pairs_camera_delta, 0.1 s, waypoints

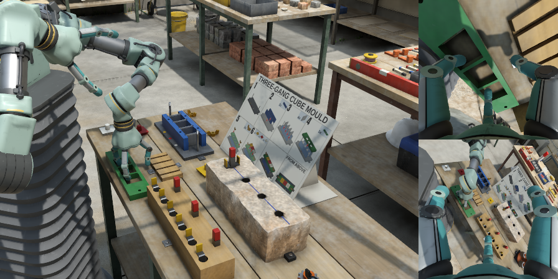R -281 -189 1086, 38 15 91, 89 21 -40, 142, tips 0 -82 147, 71 41 147, -71 41 147. L -254 89 1489, 6 86 51, 90 -27 35, 90, tips 0 53 147, 46 -26 146, -46 -27 146. Base. Camera 831, 0 -87 -49

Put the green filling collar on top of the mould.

R: position x=+0 y=+0 z=+0 | L: position x=-1 y=+5 z=+2 rotation rx=-0.2 ry=-0.1 rz=-0.1 grip=-1 thumb thumb_x=+0 thumb_y=+0 thumb_z=+0 index index_x=+0 index_y=+0 index_z=+0 middle middle_x=+0 middle_y=+0 middle_z=+0 | base forward=+0 left=+0 turn_left=+0.0
